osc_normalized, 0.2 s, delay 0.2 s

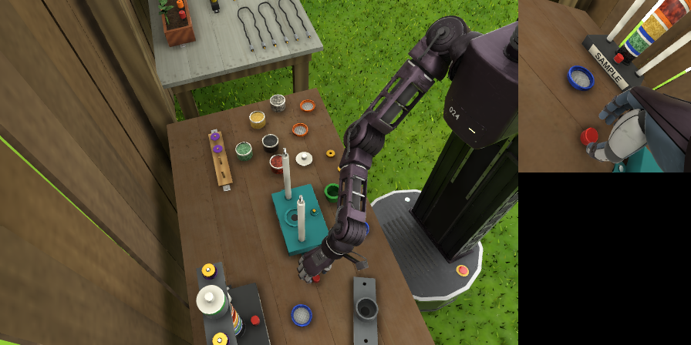R 560 94 43, 0 0 -100, 100 2 0, 36, tips 13 15 105, 17 64 106, 4 64 106, -11 64 102, -24 66 91. Base. Camera 741 380 1099, -14 -54 -83, -91 40 -10

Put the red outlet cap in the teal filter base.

[-0.003, -0.001, -0.064, 0.000, 0.000, 0.000, 0.13, 0.000, 0.000, 0.000, 0.000, 0.000, 0.000, 0.000, 0.000, 0.000, 0.000, 0.000, 0.000, 0.000, 0.000, 0.000, 0.000, 0.000, 0.000]
